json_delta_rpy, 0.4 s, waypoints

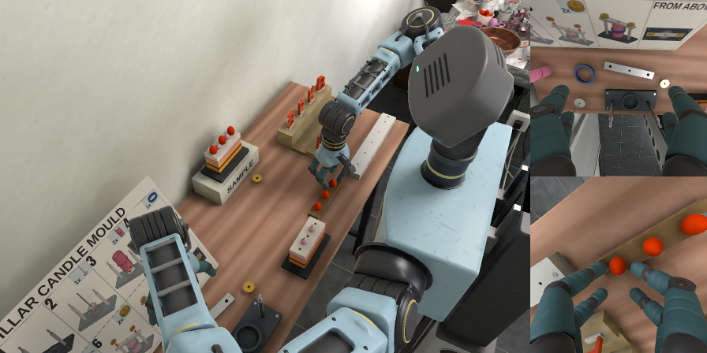R 303 -217 35, 0 0 -100, 57 82 0, 27, tips 19 -22 131, 19 22 131, -19 22 131, -19 -22 131. L 401 299 204, 0 0 -100, -6 -100 0, 112, tips 19 66 131, 19 -66 131, -19 -66 131, -19 66 131. Base. Camera 86 518 974, 31 -55 -78, -89 -46 -3

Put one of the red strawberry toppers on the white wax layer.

{"right": {"position": {"x": -0.1, "y": 0.0, "z": 0.3}, "rotation": {"roll": 0.5, "pitch": 0.7, "yaw": -0.1}, "grip": 0.11, "thumb": {"thumb_x": 0.0, "thumb_y": 8.9, "thumb_z": 0.0}, "index": {"index_x": 0.0, "index_y": -7.4, "index_z": 0.0}, "middle": {"middle_x": 0.0, "middle_y": -8.4, "middle_z": 0.0}, "ring": {"ring_x": 0.0, "ring_y": 8.4, "ring_z": 0.0}}, "left": {"position": {"x": 0.1, "y": 0.2, "z": -0.1}, "index": {"index_x": 0.0, "index_y": -0.7, "index_z": -0.1}, "middle": {"middle_x": 0.0, "middle_y": -0.7, "middle_z": -0.1}, "ring": {"ring_x": 0.0, "ring_y": 1.1, "ring_z": -0.4}}, "base": {"forward": 0.0, "left": -0.2, "turn_left": 0.0}}
